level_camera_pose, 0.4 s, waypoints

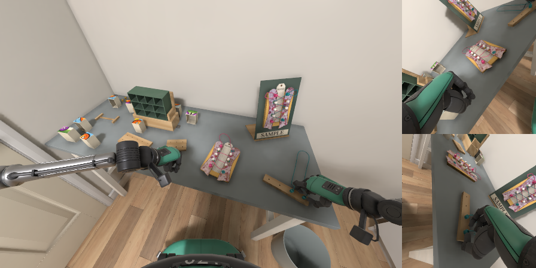R 382 519 178, 6 99 10, -57 -5 82, 7, tips 18 31 106, 18 63 108, 6 43 74, -10 41 66, -21 39 60. L -101 467 257, 0 100 0, -60 -1 -80, 0, tips 9 -46 121, 21 -47 124, 6 -44 69, -10 -41 61, -21 -40 55. Base. Head 0 41. Camera 537, 0 72 69, 100 0 0
R595630295506599510443495582007t500500500i500500500m500500500r500500500l500500500 L475617314500600500440499420000t500500500i500500500m500500500r500500500l500500500 B500500500 E500500

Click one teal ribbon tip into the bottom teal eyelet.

R596629294506599510443495582001t500504500i501495500 Lt502502501i500499500l501499500
